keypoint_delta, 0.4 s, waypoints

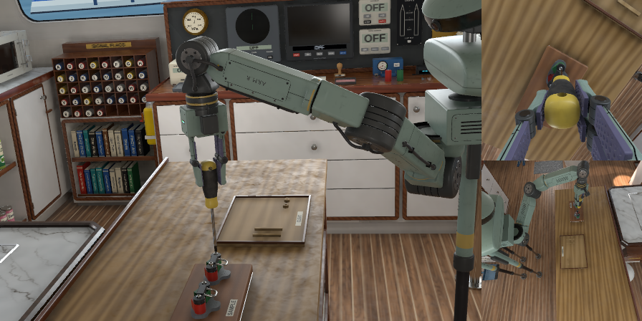R -96 437 1235, 0 100 0, 94 0 34, 31. Base. Camera 685, -2 31 95, 100 7 0

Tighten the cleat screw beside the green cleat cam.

R499500502541500498455500502 B500500500
